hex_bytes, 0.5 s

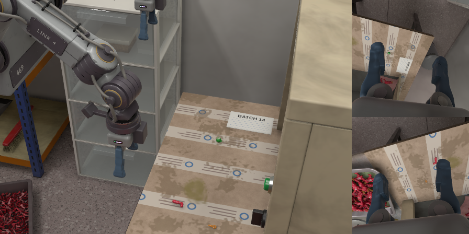R -97 745 787, 0 100 0, 24 0 97, 72. L -64 646 1173, 0 100 0, 24 0 97, 72. Base. Camera 936, 1 63 78, 100 -1 0

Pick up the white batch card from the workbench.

8008008008008008000008008008008008008000009CA4FB683
